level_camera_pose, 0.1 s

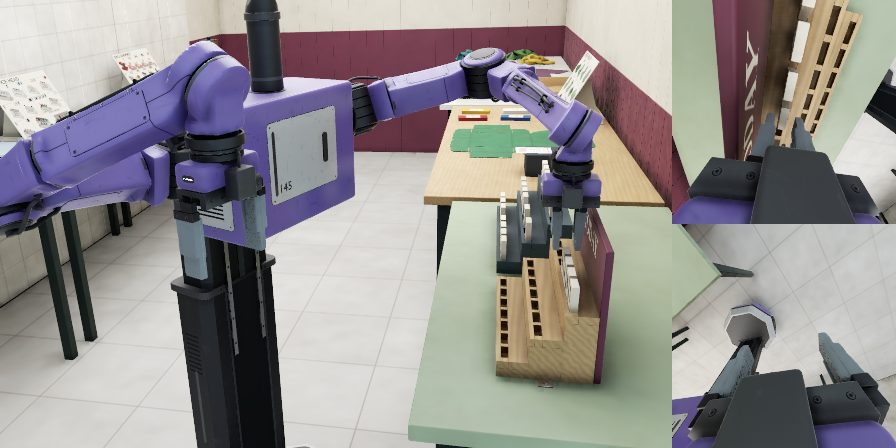R -148 318 785, 0 100 0, -58 0 -81, 94. L 397 468 1145, 1 100 0, -98 1 22, 26. Base. Camera 648, -1 34 94, 100 4 0
R463580446500600500442500419094 L599617536501600500402501522026 B500500500

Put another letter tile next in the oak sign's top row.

L597614549500600500402500522026
